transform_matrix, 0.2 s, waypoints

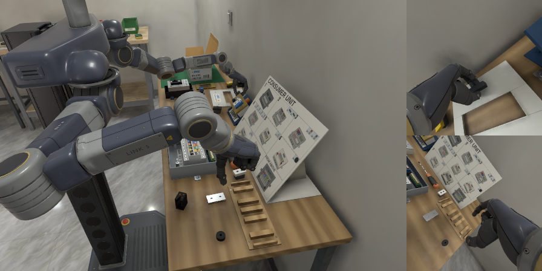R 399 -404 225, 0 0 -100, 91 42 0, 38, tips 11 9 124, 20 79 124, 6 46 63, -11 43 56, -22 42 51. L 669 441 27, 1 0 -100, -100 8 -1, 15, tips 15 -33 125, 24 -62 126, 7 -62 126, -10 -40 66, -22 -39 60. Base. Camera 257 -858 656, 12 82 -56, 98 -17 -4
right matrix: -0.421 0.907 0.002 0.399 0.907 0.421 0.003 -0.404 0.002 0.003 -1.000 0.225; gripper: 0.038; thumb: 0.011 0.009 0.124; index: 0.020 0.079 0.124; middle: 0.006 0.046 0.063; ring: -0.011 0.043 0.056; little: -0.022 0.042 0.051
left matrix: -0.077 -0.997 0.006 0.669 -0.997 0.077 -0.004 0.441 0.004 -0.006 -1.000 0.027; gripper: 0.015; thumb: 0.015 -0.033 0.125; index: 0.024 -0.062 0.126; middle: 0.007 -0.062 0.126; ring: -0.010 -0.040 0.066; little: -0.022 -0.039 0.060
base: 0.000 0.000 0.000

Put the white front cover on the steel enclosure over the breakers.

right thumb: 0.010 0.009 0.124
left matrix: -0.077 -0.997 0.006 0.668 -0.997 0.077 -0.004 0.441 0.004 -0.006 -1.000 0.027; gripper: 0.000; thumb: 0.015 -0.038 0.125; index: 0.024 -0.055 0.126; middle: 0.007 -0.059 0.126; ring: -0.010 -0.040 0.067; little: -0.021 -0.039 0.060
